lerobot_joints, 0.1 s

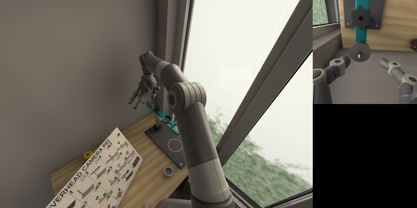R joints -15 46 13 53 -36 94 -138, 722 266 279, 3 5 -100, -71 71 1, 63, tips 0 -44 176, 30 125 157, 0 42 178, -30 125 157. Torso joints 733. Base. Camera 25 162 831, 76 5 -65, 7 -100 0
{"j1.pos": -15.1, "j2.pos": 46.4, "j3.pos": 13.0, "j4.pos": 53.3, "j5.pos": -35.8, "j6.pos": 93.6, "j7.pos": -137.7, "grip.pos": 41, "thumb_x.pos": 0.0, "thumb_y.pos": -44.1, "thumb_z.pos": 176.1, "index_x.pos": 30.3, "index_y.pos": 124.6, "index_z.pos": 157.1, "middle_x.pos": 0.0, "middle_y.pos": 42.0, "middle_z.pos": 178.4, "ring_x.pos": -30.3, "ring_y.pos": 124.8, "ring_z.pos": 156.8, "t1.pos": 732.9, "forward.pos": 0.0, "left.pos": 0.0, "turn_left.pos": 0.0}

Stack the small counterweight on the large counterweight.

{"j1.pos": -18.2, "j2.pos": 45.1, "j3.pos": 13.6, "j4.pos": 52.9, "j5.pos": -37.3, "j6.pos": 96.4, "j7.pos": -138.6, "grip.pos": 32, "thumb_x.pos": 0.0, "thumb_y.pos": -33.7, "thumb_z.pos": 174.1, "index_x.pos": 30.3, "index_y.pos": 123.3, "index_z.pos": 158.1, "middle_x.pos": 0.0, "middle_y.pos": 26.6, "middle_z.pos": 174.9, "ring_x.pos": -30.3, "ring_y.pos": 122.3, "ring_z.pos": 158.9, "t1.pos": 732.9, "forward.pos": -0.2, "left.pos": 0.0, "turn_left.pos": 0.0}
